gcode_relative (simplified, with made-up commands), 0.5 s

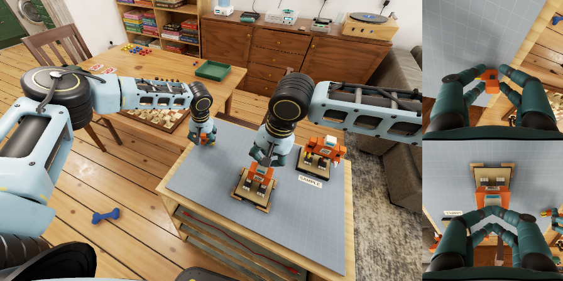R 447 -53 170, 12 -2 -99, 19 98 0, 0, tips 18 -5 127, 19 4 127, -19 5 129, -19 -5 129. L 562 173 59, 14 2 -99, -14 99 0, 20, tips 18 18 131, 19 -18 131, -19 -19 131, -19 19 131. Base. Camera 126 20 575, 64 17 -75, 26 -97 0

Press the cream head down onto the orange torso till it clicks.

T1 G91 G1 X19.1 Y-6.6 Z45.5 A-0.5 B-1.2 C-0.4 S46.3
T1 M100 (thumb) -0.3 -47.2 15.7
T1 M100 (index) 0.0 58.8 27.7
T1 M100 (middle) 0.0 59.7 28.9
T1 M100 (ring) 0.0 -60.5 30.0
T2 G91 G1 X-24.5 Y-30.1 Z60.5 A-0.1 B0.0 C-23.8 S20.1
T2 M100 (ring) 0.0 -1.4 -0.3
